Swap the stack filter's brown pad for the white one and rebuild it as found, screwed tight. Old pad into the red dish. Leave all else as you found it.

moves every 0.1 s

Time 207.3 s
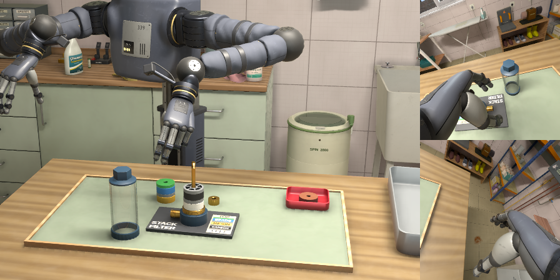C520 R373620645500600500442500418096t515488623i521606624m504606625r487607622l472604602e342592729 L471637595466594493493505600063t515492624i524414626m506415626r490460566l478461560e554581664

L501539540498505500500
L500539539498504500500
L499536536499504500500
L500531531499504500500
L500522522
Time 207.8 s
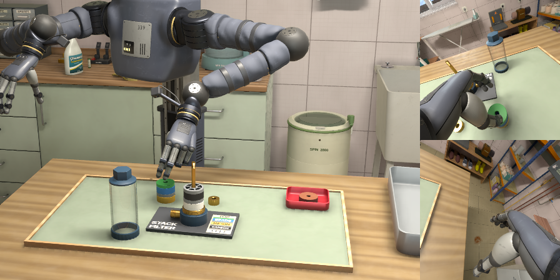C520 R373620645500600500442500419096t515488623i521606624m504606625r487607622l472604602e342592729 L471655614466594492500508600063t515492624i524414626m506415626r490460566l478461560e558582669

L500513514500501500500
L500506507
hold
hold
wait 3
L500500499
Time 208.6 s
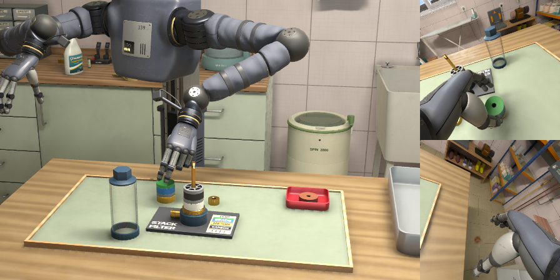C520 R373620645500600500442500419096t515488623i521606624m504606625r487607622l472604602e342592729 L471658617466594493500508600063t515492624i524414626m506415626r490460566l478461560e558583669

hold
hold
hold
L501504501
L501510501
L501517501
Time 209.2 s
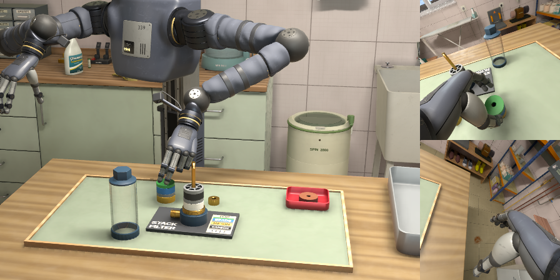C520 R373620645500600500442500419096t515488623i521606624m504606625r487607622l472604602e342592729 L471660617466594493500508600063t515492624i524414626m506415626r490460566l478461560e557583668

L501522501
L501525501
L500524500t500496500i500503500m500503500
L500519500i500501500m500502500l501500499
L500513501t500490500i500503500m500505499r500500498l501499498
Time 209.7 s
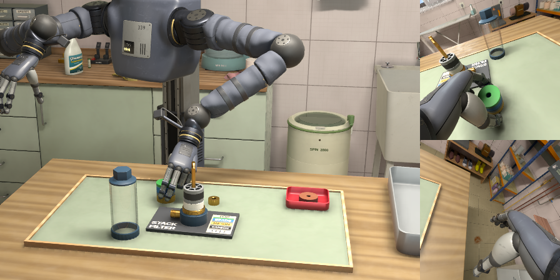C520 R373620645500600500442500419096t515488623i521606624m504606625r487607622l472604602e342592729 L471671617466594493501508600059t515490624i524416626m506416626r490460566l478461560e554586664

L500506500t500495500i500504500m500505500r500499500l501500500
L500502500500499500500t500496500m500505500r500500501
Lt500497500i500504500m500505500r500500501
L500500500t500496500i500505500m500505500
Li500506500m500505500
